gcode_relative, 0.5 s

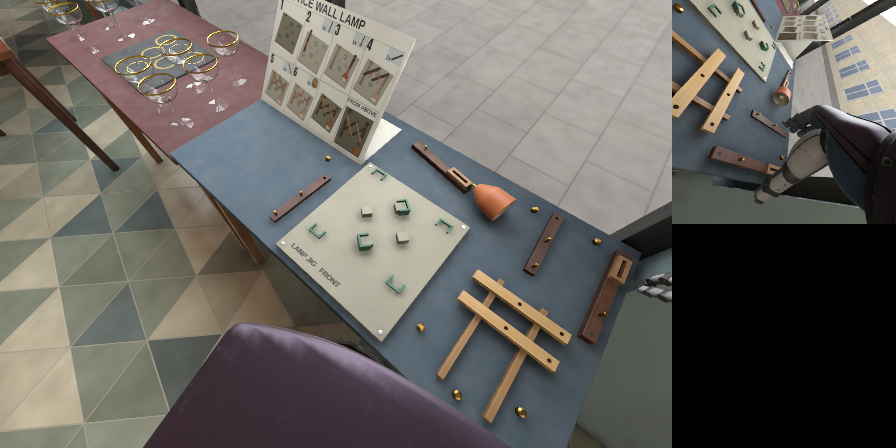R 409 -351 163, 30 -16 -94, 56 83 4, 81, tips 13 -10 103, 18 89 104, 3 90 105, -10 90 102, -24 88 86. Base. Head 29 60. Camera 105 28 557, 44 25 -86, 49 -87 0

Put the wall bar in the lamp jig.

G91 G1 X2.4 Y0.7 Z-0.8
M100 (base) 14.2 7.8 9.3
